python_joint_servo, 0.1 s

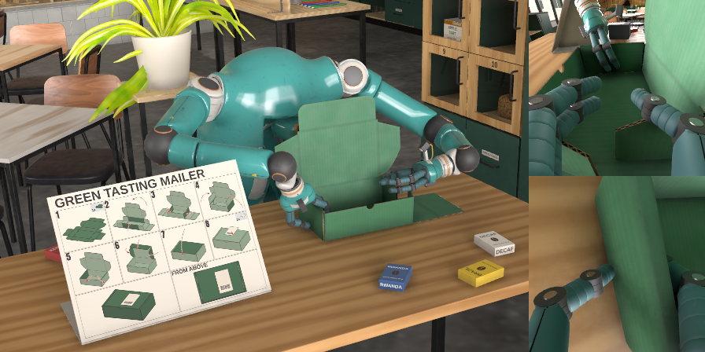R joints 93 64 -70 98 117 -73 -32, 460 -105 801, -32 46 -83, 25 88 40, 23, tips 0 -11 145, 12 23 146, -12 34 146. L joints 48 57 -19 94 137 -69 2, 472 127 864, -10 -99 -14, -99 11 -10, 29, tips 0 23 145, 12 -23 146, -12 -23 146. Torso joints 374. Base. Camera 2121 -964 1608, -86 38 -34, 42 90 -5
right.servo_j([1.631, 1.122, -1.214, 1.705, 2.047, -1.266, -0.562])
right.gripper.move(0.023)
right.move_thumb(0.000, -0.011, 0.145)
right.move_index(0.012, 0.023, 0.146)
right.move_middle(-0.012, 0.034, 0.146)
left.servo_j([0.829, 0.987, -0.331, 1.647, 2.397, -1.207, 0.042])
left.gripper.move(0.029)
left.move_thumb(0.000, 0.023, 0.145)
left.move_index(0.012, -0.023, 0.146)
left.move_middle(-0.012, -0.023, 0.146)
torso.move(0.374)
base.move(0.000, 0.000, 0.000)

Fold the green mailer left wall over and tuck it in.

right.servo_j([1.668, 1.081, -1.233, 1.667, 2.046, -1.328, -0.530])
right.gripper.move(0.026)
right.move_thumb(0.000, -0.012, 0.144)
right.move_index(0.012, 0.025, 0.146)
right.move_middle(-0.012, 0.035, 0.146)
left.servo_j([0.826, 0.983, -0.332, 1.642, 2.394, -1.210, 0.034])
left.gripper.move(0.033)
left.move_thumb(0.000, 0.026, 0.145)
left.move_index(0.012, -0.024, 0.146)
left.move_middle(-0.012, -0.024, 0.146)
